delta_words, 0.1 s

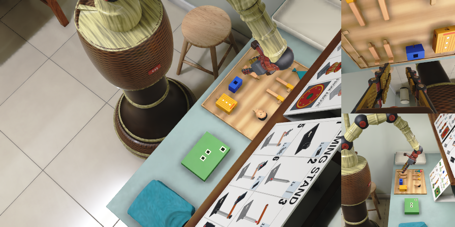R 156 1406 824, -29 87 40, -77 3 -63, 38. Base. Camera 1541, -11 91 41, 99 12 0

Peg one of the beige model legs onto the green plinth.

R right 32 down 18 away 16 tipnear 4 ccw 9 tipright 2 B500500500
